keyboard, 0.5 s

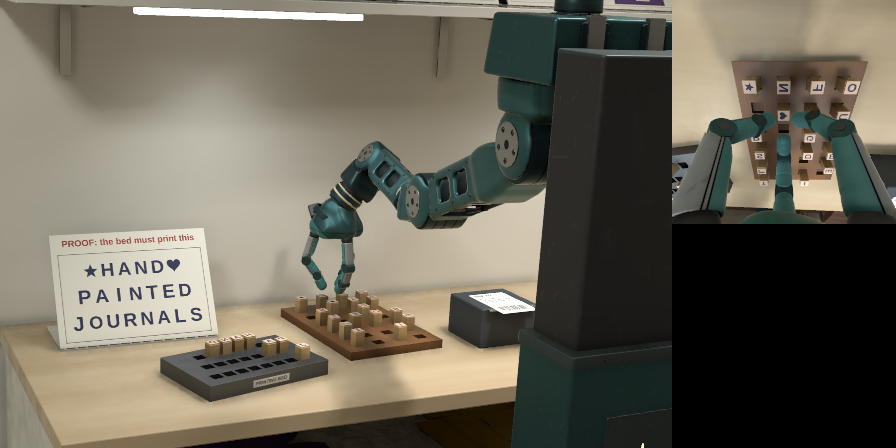R 23 571 2032, 0 100 -1, 100 0 -1, 24, tips 0 -20 152, 17 10 152, -18 10 153. Base. Camera 649, 1 22 98, 100 -5 0

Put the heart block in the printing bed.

> a1 f3 w1
